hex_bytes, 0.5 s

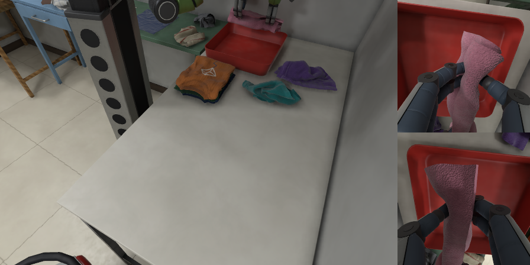R 335 494 1113, 2 100 3, -30 4 -95, 8, tips 0 -23 144, 12 2 146, -12 2 146. L 200 494 1187, 2 100 3, 46 -4 89, 7, tips 0 23 144, 12 -1 146, -12 -3 146. Base. Camera 659, 0 76 65, 100 0 0

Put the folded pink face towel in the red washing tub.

7F27BD7F7851815805FFF8008008008008008008008008008238377F97B17F7808FFD800800800800800800800800800800800800
